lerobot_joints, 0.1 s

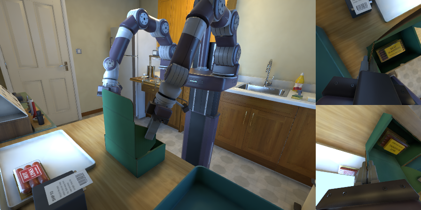R joints -2 39 31 80 48 18 -80, 558 -121 182, 30 24 -92, -62 79 0, 6. L joints 2 39 29 82 46 18 -82, 552 154 185, 29 -22 -93, -60 -80 0, 6. Torso joints 896. Base. Camera 881 495 469, -69 -64 -34, -69 72 4
{"right_j1.pos": -2.0, "right_j2.pos": 38.8, "right_j3.pos": 31.0, "right_j4.pos": 79.5, "right_j5.pos": 47.5, "right_j6.pos": 17.9, "right_j7.pos": -80.2, "right_grip.pos": 7, "left_j1.pos": 1.9, "left_j2.pos": 38.7, "left_j3.pos": 28.8, "left_j4.pos": 82.5, "left_j5.pos": 46.3, "left_j6.pos": 18.4, "left_j7.pos": -81.5, "left_grip.pos": 7, "t1.pos": 895.7, "forward.pos": 0.0, "left.pos": 0.0, "turn_left.pos": 0.0}

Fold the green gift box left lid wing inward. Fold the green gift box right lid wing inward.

{"right_j1.pos": -4.6, "right_j2.pos": 37.6, "right_j3.pos": 30.7, "right_j4.pos": 83.0, "right_j5.pos": 49.0, "right_j6.pos": 12.2, "right_j7.pos": -71.2, "right_grip.pos": 0, "left_j1.pos": -0.8, "left_j2.pos": 37.8, "left_j3.pos": 28.5, "left_j4.pos": 85.9, "left_j5.pos": 48.0, "left_j6.pos": 12.7, "left_j7.pos": -72.2, "left_grip.pos": 0, "t1.pos": 895.8, "forward.pos": -0.1, "left.pos": 0.0, "turn_left.pos": 0.0}
